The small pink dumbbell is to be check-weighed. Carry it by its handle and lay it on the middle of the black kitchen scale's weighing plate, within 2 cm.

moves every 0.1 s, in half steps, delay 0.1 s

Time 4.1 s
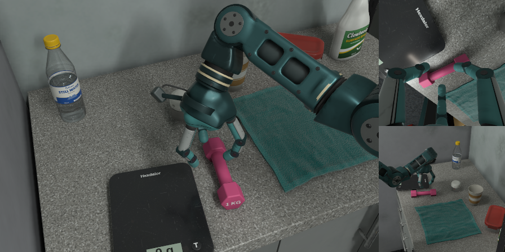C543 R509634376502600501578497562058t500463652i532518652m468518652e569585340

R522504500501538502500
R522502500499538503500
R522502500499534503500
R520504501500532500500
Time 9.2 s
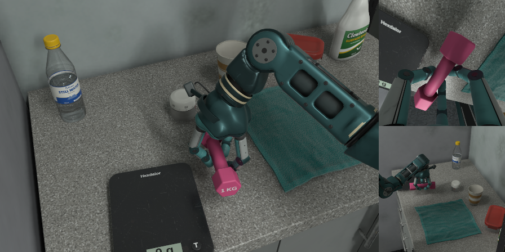C543 R515638374500600500598499518024t500478652i516509650m484509650e578594332

R492492495
R480490486
R458488473
R436488462499502503500
R420488454
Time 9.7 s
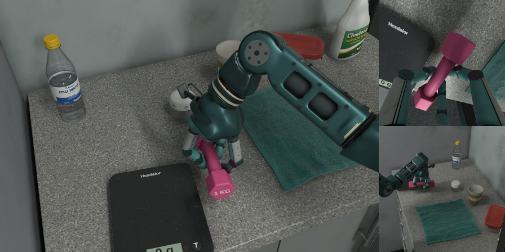C543 R508637370500600500598500518024t500478652i516509650m484509650e573592331

R417492451501502502500
R424496454501502502500
R439504464
R458516475501502502500
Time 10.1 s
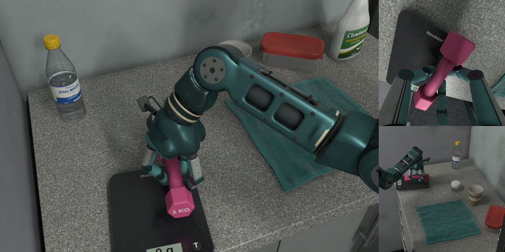C543 R490637360500600500599500516023t500478652i516509650m484509650e563587329

R477526485
R491526493
R497520499
R500512500
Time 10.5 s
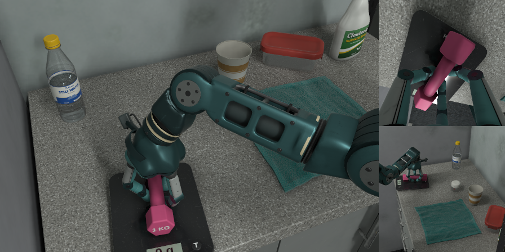C543 R485644357500600500599500515024t500478652i516509650m484509650e561586329

R502504499
hold
hold
R502500499t500510496i492496496m508495496
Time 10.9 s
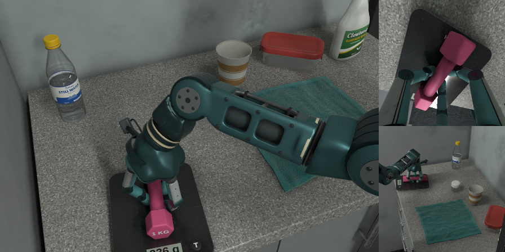C543 R485646358499600500599501516023t500478652i516509650m484509650e561586329

R502498499t500500499i502501500m498501500
Rt500489500i512507502m488507502
R502496499t500486500i516509502m484509502
R502492499t500487501i515509502m485508502
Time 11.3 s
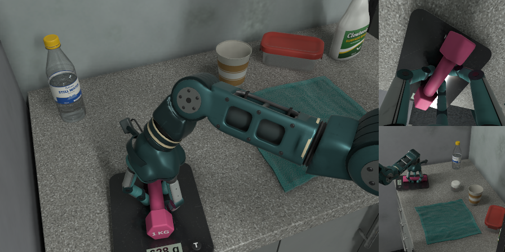C543 R485645358499600500599501516037t500472652i522513651m478513651e561586329

R502486499t500494501i508504501m493504501
R502468499
R502450499t500497500i502501500m498501500
R500432500t500492500i507504500m493504500
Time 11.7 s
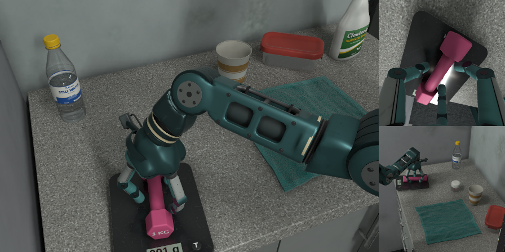C543 R485641357499600500599501516059t500462653i533519652m468519652e561586328

R500422500t500488500i510506500m489506500
R500424500
R500434500
R500452500
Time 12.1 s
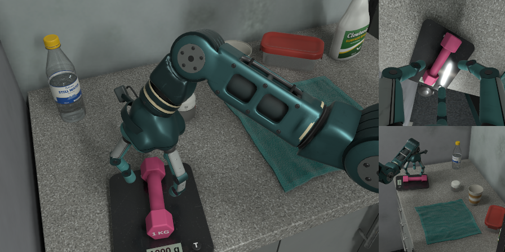C543 R485624357499600500599501516081t500451653i542524652m458524652e559584330

R500472500
R502488499
R500496500
hold
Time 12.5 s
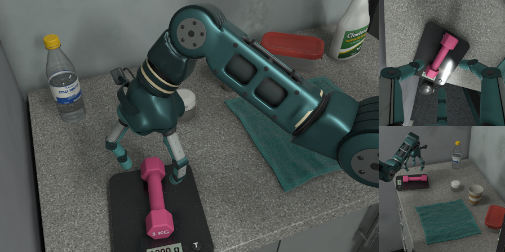C543 R485618358499600500599501516083t500450653i543525652m457525652e558583330

R500500500
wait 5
R498500501
hold
R500500500
hold
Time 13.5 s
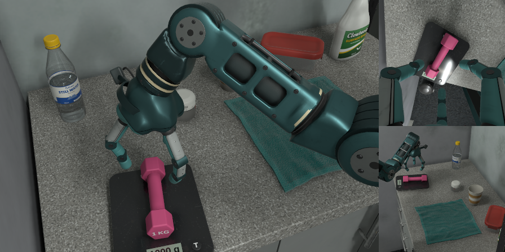C543 R485619358499600500599501516083t500450653i543525652m457525652e558583330

hold
hold
hold
hold
